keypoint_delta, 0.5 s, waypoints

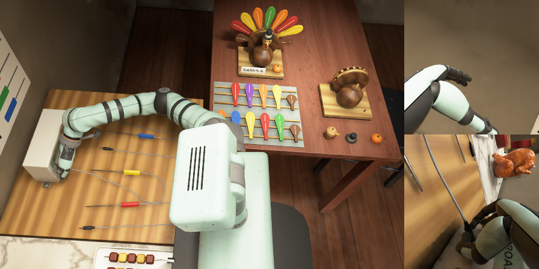R -418 1034 487, -49 87 1, -2 1 -100, 5, tips 19 26 89, 16 51 92, 6 38 53. L -308 625 70, -63 33 70, 77 30 56, 81, tips 13 10 103, 18 -89 104, 3 -89 105. Base. Camera 1069, 4 85 53, 100 -5 0

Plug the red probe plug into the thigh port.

R514470499501501506500501493t496496501i498505499m500499508 L500500500 B500500500
